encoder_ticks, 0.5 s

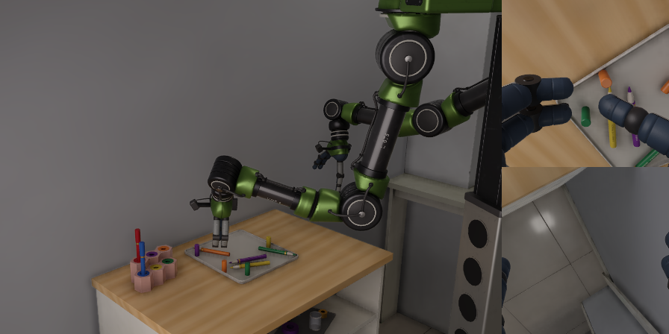R joints -30 48 44 15 -110 23, 640 131 151, 28 15 -95, 95 10 30, 126, tips 0 -75 146, 12 73 147, -12 73 147. L joints 67 6 102 39 -94 106, 319 601 108, 2 7 -100, 97 -22 1, 19, tips 0 19 129, 12 -17 130, -12 -17 131. Torso joints 711. Base. Camera -1053 940 781, 91 -28 -31, -30 -96 1
1707,2597,2543,2216,793,2313,126,0,-75,146,12,73,147,-12,73,147,2809,2113,3209,2493,979,3259,19,0,19,129,12,-17,130,-12,-17,131,711,0,0,2048

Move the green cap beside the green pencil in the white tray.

1707,2599,2539,2216,796,2313,126,0,-75,146,12,73,147,-12,73,147,2770,1993,3266,2494,1005,3263,19,0,19,129,12,-17,130,-12,-17,131,711,0,0,2048
